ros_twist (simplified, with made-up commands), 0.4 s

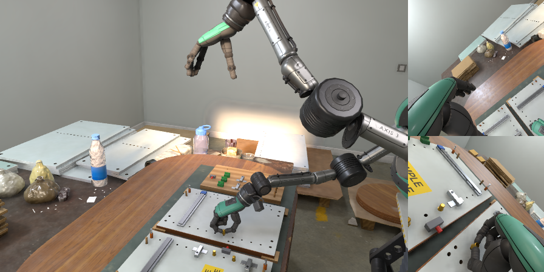R 566 85 216, 6 3 -100, 90 43 6, 0, tips 18 35 105, 19 56 108, 6 44 64, -10 41 58, -22 41 52. L 597 143 768, 0 0 -100, -100 0 0, 96, tips 15 12 123, 21 -106 124, 4 -106 125, -13 -107 122, -28 -104 102. Base. Camera 247 919 884, 41 -85 -33, -90 -44 2

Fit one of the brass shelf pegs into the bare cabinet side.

right_twist: {linear: {x: -0.002, y: -0.001, z: -0.014}, angular: {x: 0.00, y: 0.00, z: 0.00}}
right_gripper: {position: 0.001}
right_thumb: {thumb_x: 0.000, thumb_y: 0.000, thumb_z: 0.000}
right_index: {index_x: 0.000, index_y: 0.000, index_z: 0.000}
right_middle: {middle_x: 0.000, middle_y: 0.000, middle_z: 0.000}
right_ring: {ring_x: 0.000, ring_y: 0.000, ring_z: 0.000}
right_little: {little_x: 0.000, little_y: 0.000, little_z: 0.000}
left_twist: {linear: {x: 0.000, y: 0.000, z: 0.000}, angular: {x: 0.00, y: 0.00, z: 0.00}}
left_gripper: {position: 0.096}
left_thumb: {thumb_x: 0.000, thumb_y: 0.000, thumb_z: 0.000}
left_index: {index_x: 0.000, index_y: 0.000, index_z: 0.000}
left_middle: {middle_x: 0.000, middle_y: 0.000, middle_z: 0.000}
left_ring: {ring_x: 0.000, ring_y: 0.000, ring_z: 0.000}
left_little: {little_x: 0.000, little_y: 0.000, little_z: 0.000}
cmd_vel: {linear: {x: 0.000, y: 0.000}, angular: {z: 0.000}}
